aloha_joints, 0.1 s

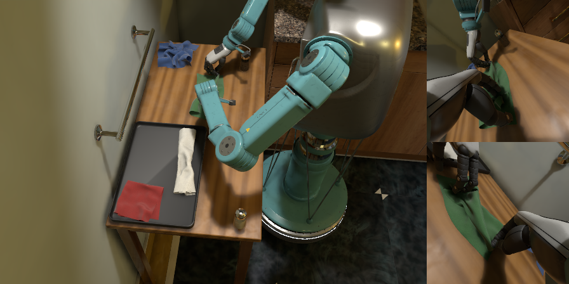R joints 77 34 -113 102 23 -43 74, 467 -96 24, -1 0 -100, 87 50 -1, 0, tips 9 53 119, 19 42 121, 2 58 126. L joints 44 40 -66 103 59 -49 -17, 418 90 32, 1 -1 -100, -35 94 -1, 56, tips 15 -12 124, 22 -82 126, 4 -82 125. Torso joints 304. Base. Camera 83 983 1107, 20 -56 -81, -94 -34 0
[0.763, 0.689, -1.154, 1.796, 1.031, -0.853, -0.305, 0.58, 0.015, -0.012, 0.124, 0.022, -0.082, 0.126, 0.004, -0.082, 0.125, 1.351, 0.601, -1.968, 1.785, 0.408, -0.753, 1.284, 0.00, 0.009, 0.053, 0.119, 0.019, 0.042, 0.121, 0.002, 0.058, 0.126, 0.304, 0.000, 0.000, 0.000]

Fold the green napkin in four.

[0.755, 0.699, -1.133, 1.851, 0.963, -0.889, -0.191, 0.53, 0.015, -0.015, 0.124, 0.022, -0.080, 0.126, 0.004, -0.080, 0.125, 1.351, 0.601, -1.969, 1.784, 0.409, -0.753, 1.284, 0.00, 0.018, 0.064, 0.114, 0.019, 0.037, 0.118, 0.004, 0.046, 0.121, 0.304, 0.000, 0.000, 0.000]
